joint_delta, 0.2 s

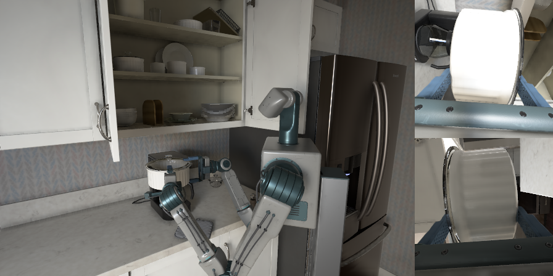R joints 12 -9 140 39 -74 66, 525 -84 352, 77 64 -1, -1 -1 -100, 101. L joints 20 -3 126 64 -77 59, 548 46 350, 47 -88 0, 1 0 100, 101. Torso joints 927. Camera 86 943 712, 30 -94 -17, -95 -30 -1

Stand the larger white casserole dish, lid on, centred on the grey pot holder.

R409509493544578433460 L430496497520525423460
